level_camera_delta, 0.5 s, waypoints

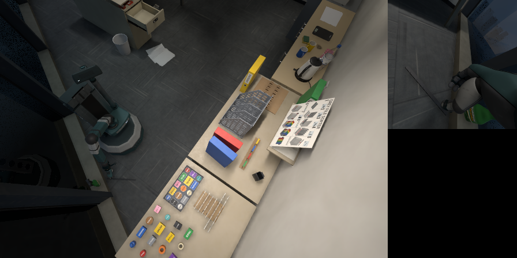R -833 2033 258, -8 98 17, 8 18 -98, 36, tips 15 21 124, 21 72 126, 4 72 125. Base. Camera 2286, 3 93 36, 100 -3 0

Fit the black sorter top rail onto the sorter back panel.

R510701463480515490501t500500500i500500500 B500500500
